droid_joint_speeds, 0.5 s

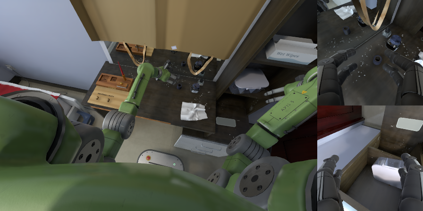R joints 32 -7 69 71 129 126 -2, 512 -504 294, 39 -39 -84, -11 88 -46, 126, tips 18 -74 147, 18 74 147, -18 74 147, -18 -74 147. L joints -3 -15 78 29 57 -65 54, 648 38 139, 56 -55 -62, -70 -72 1, 59, tips 18 37 147, 18 -37 147, -18 -37 147, -18 37 147. Torso joints 707. Base. Camera 94 13 773, 44 10 -89, 22 -98 0

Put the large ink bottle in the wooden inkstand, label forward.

[0.00, 0.01, 0.02, -0.01, -0.02, 0.03, -0.02, 0.00, 0.000, 0.000, 0.000, 0.000, 0.000, 0.000, 0.000, 0.000, 0.000, 0.000, 0.000, 0.000, -0.80, 0.84, -0.30, -0.62, -1.36, -0.03, 2.01, 0.53, 0.000, 0.000, 0.000, 0.000, 0.000, 0.000, 0.000, 0.000, 0.000, 0.000, 0.000, 0.000, -0.009, 0.000, 0.000, 0.000]
